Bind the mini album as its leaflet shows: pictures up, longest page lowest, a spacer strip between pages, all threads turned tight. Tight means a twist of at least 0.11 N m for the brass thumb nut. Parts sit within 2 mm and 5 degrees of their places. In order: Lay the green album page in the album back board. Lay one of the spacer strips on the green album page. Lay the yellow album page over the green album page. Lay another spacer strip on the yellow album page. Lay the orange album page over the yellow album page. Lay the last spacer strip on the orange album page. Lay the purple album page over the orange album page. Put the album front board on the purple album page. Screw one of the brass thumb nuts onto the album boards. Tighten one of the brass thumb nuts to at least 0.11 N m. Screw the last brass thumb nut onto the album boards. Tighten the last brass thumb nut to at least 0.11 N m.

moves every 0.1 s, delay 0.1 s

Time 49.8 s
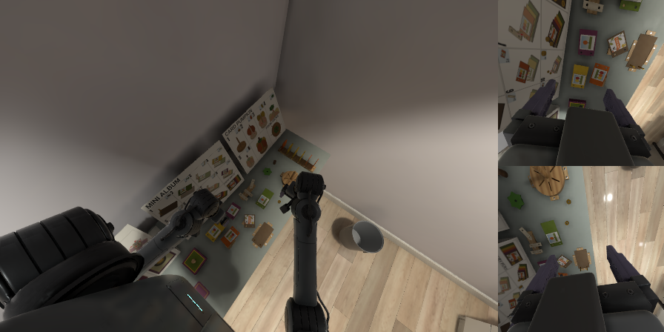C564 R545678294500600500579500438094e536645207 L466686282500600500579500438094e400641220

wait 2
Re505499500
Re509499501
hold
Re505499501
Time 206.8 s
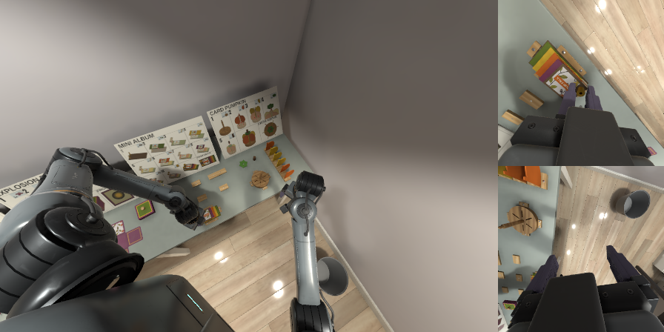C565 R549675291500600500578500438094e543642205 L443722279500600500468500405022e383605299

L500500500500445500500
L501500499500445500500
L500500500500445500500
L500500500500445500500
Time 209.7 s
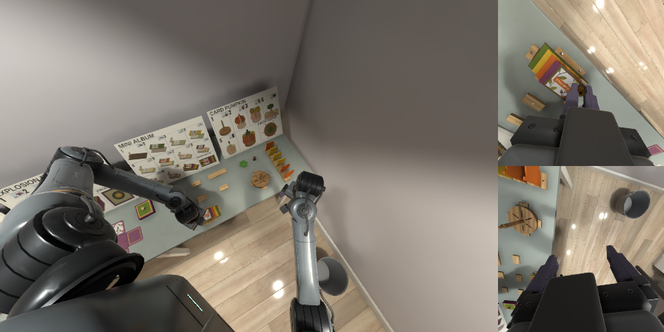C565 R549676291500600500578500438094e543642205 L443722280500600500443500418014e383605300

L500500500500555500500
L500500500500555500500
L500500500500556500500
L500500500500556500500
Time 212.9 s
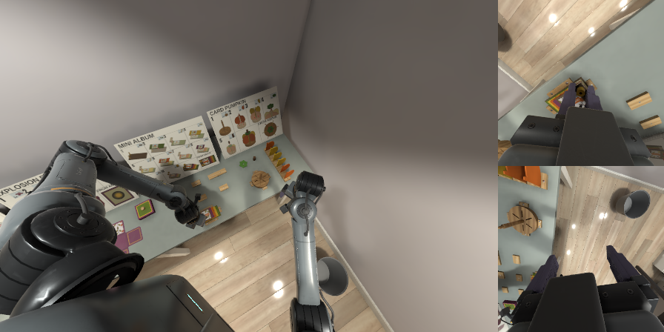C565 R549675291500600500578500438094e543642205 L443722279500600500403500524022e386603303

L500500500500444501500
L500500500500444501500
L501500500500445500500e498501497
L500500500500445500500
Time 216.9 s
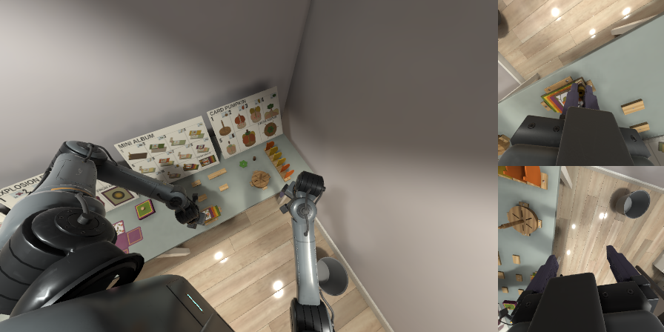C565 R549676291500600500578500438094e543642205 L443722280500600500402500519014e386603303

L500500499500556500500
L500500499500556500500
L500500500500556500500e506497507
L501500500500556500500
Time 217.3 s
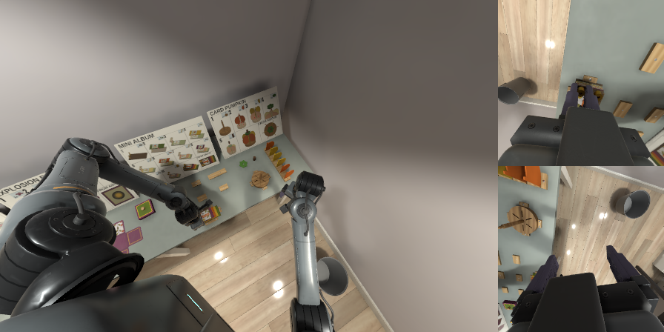C565 R549676291500600500578500438094e543642205 L443722279500600500459500591015e387603304

L501500500500555500500
L500500500499556500500
L500500500499552500500
L500500500500532500500
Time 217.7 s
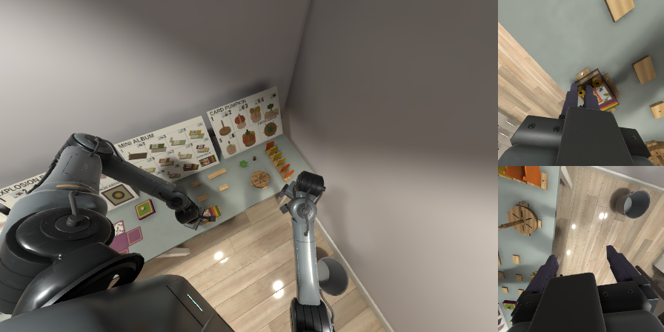C565 R549675291500600500578500438094e543642205 L443722280500600500541500591015e390601307

L500500500500511500500
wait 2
L500500500500500500510
L500500500500500500509
hold
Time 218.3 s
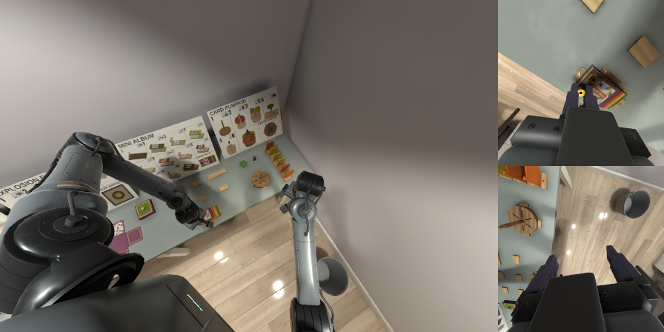C565 R549675291500600500578500438094e543642205 L443722279500600500557500582014e390601308

hold
hold
hold
L500497500
L500492500
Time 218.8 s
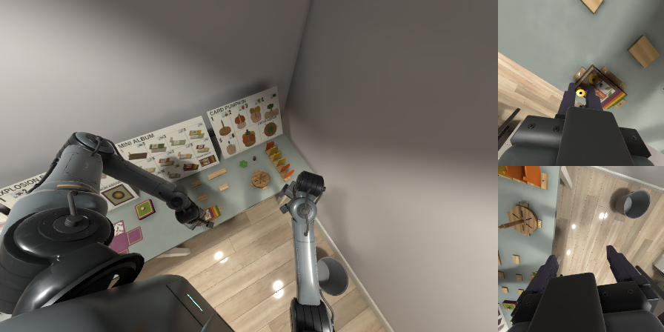C565 R549675291500600500578500438094e543642205 L443722279500600500557500582023e390601308

L500483501500500500540
L500473500500500500540
L499467500500500500540
L499465500500500500540
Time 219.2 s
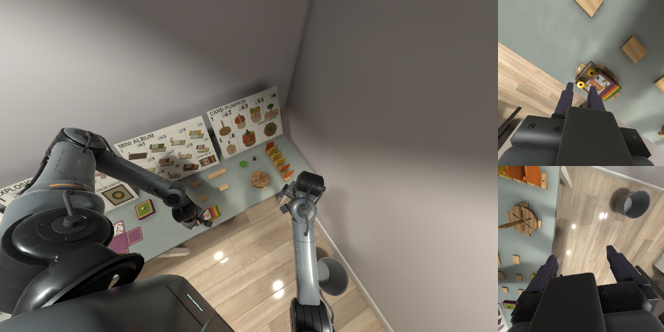C565 R549675291500600500578500438094e543642205 L443713279500600500557500582037e388597308

L500470501500500500540
L500480500500500500535
L500489500
L500496500
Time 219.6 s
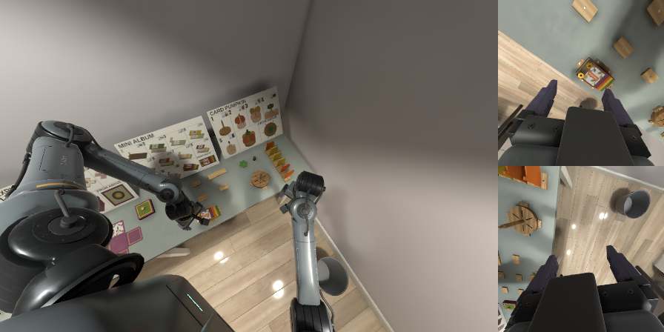C565 R549675291500600500578500438094e543642205 L443701280501600500557500582093e384590308

hold
hold
hold
hold
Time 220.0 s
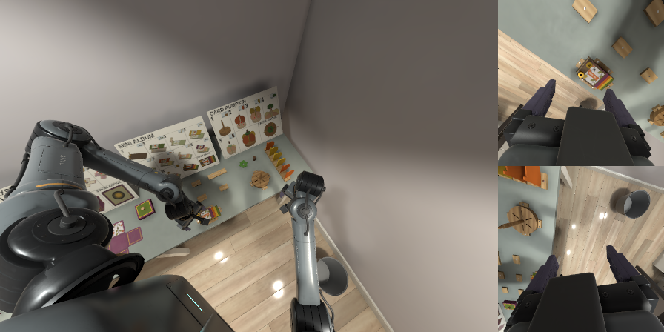C565 R549675291500600500578500438094e543642205 L443701280500600500557500582094e384589308

hold
hold
hold
hold
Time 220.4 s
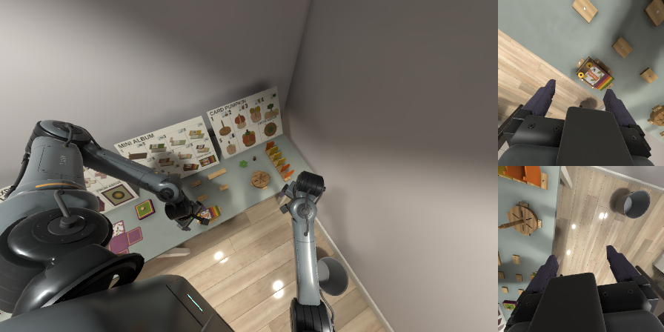C565 R549675291500600500578500438094e543642205 L443701280500600500557500582094e384589308

done
